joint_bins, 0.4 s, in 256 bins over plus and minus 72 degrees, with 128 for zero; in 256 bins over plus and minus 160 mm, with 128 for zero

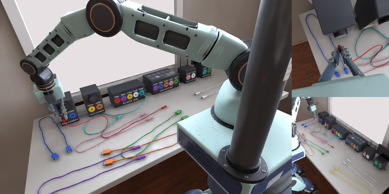R joints -50 62 -7 56 -6 53 52, 550 476 876, 24 -2 -97, -3 -100 1, 10. Torso joints 366. Base. Camera -208 390 1303, 79 -36 -50, -46 -88 -10

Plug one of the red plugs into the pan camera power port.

131 138 129 116 128 129 125 1 128 128 128 128
